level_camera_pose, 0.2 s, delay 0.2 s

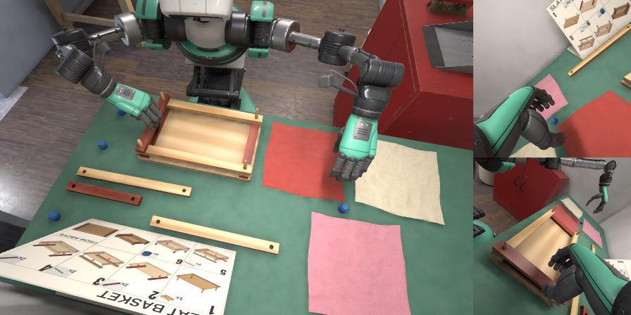R -266 599 463, -1 100 0, 99 1 -11, 37, tips 15 21 124, 21 73 125, 4 72 125, -13 73 122, -28 76 109. L 255 550 291, 0 100 0, 24 0 97, 59, tips 15 -10 124, 21 -84 126, 4 -84 125, -13 -85 122, -28 -87 109. Base. Camera 1511, 1 88 48, 100 -1 0
R433650366499600500599501489037t500500500i500500500m500500500r500500500l500500500 L564637323500600500524500597059t500500500i500500500m500500500r500500500l500500500 B500500500

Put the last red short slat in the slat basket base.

R430644362499600501597501474036l500499500 L564637323500600500524500597060
